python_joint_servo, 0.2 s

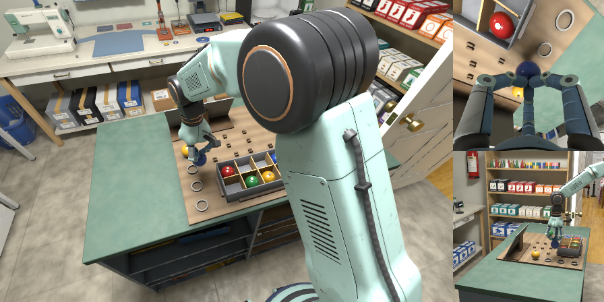R joints -16 27 93 -3 53 -73, 496 144 997, 0 0 -100, -1 100 0, 5, tips 0 -11 133, 8 5 133, -9 5 133. Torso joints 289. Base. Camera 45 187 1536, 62 -19 -76, -30 -95 0
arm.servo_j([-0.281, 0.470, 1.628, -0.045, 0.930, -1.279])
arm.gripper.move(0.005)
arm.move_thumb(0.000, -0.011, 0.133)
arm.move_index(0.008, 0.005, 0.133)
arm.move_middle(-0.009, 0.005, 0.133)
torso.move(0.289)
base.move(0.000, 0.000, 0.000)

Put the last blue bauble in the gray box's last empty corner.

arm.servo_j([-0.233, 0.363, 1.811, -0.041, 0.859, -1.327])
arm.gripper.move(0.000)
arm.move_thumb(0.000, -0.004, 0.128)
arm.move_index(0.001, 0.000, 0.126)
arm.move_middle(-0.001, 0.000, 0.126)
